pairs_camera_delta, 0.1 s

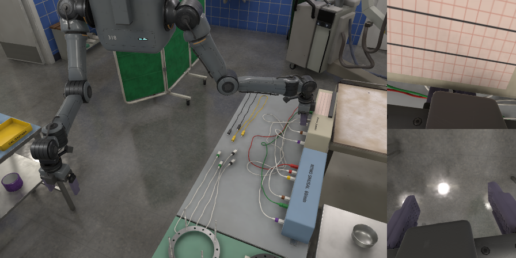R -495 228 1142, 3 76 65, -98 -10 17, 94. L 546 -36 1479, 15 79 59, -42 60 -68, 11. Base. Camera 996, -3 -76 -65

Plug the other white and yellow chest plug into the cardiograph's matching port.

R: position x=+1 y=+0 z=-1 | L: position x=+8 y=+2 z=-5 rotation rx=-0.5 ry=+0.5 rz=-0.5 grip=-11 | base forward=+0 left=+0 turn_left=+0.0
